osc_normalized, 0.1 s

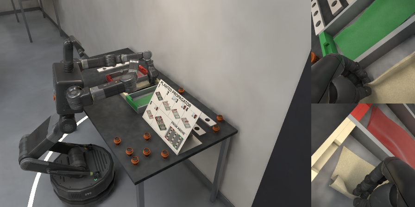R 512 87 52, 15 -32 -94, -15 93 -34, 0, tips 15 33 125, 24 45 124, 5 47 126, -10 43 56, -22 42 51. L 660 110 53, -4 18 -98, -19 96 19, 0, tips 18 -46 124, 24 -62 125, 6 -55 125, -10 -43 56, -22 -42 51. Base. Camera 23 -1590 1157, 30 75 -59, 93 -37 1

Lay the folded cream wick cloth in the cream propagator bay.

[0.002, -0.010, -0.007, 0.000, 0.000, 0.000, 1.00, 0.000, 0.000, 0.000, 0.000, 0.000, 0.000, 0.000, 0.000, 0.000, 0.000, 0.000, 0.000, 0.000, 0.000, 0.000, 0.000, -0.008, -0.004, -0.021, -0.002, 0.000, 1.00, 0.000, 0.000, 0.000, 0.000, 0.000, 0.000, 0.000, 0.000, 0.000, 0.000, 0.000, 0.000, 0.000, 0.000, 0.000, 0.000, 0.000, 0.000]
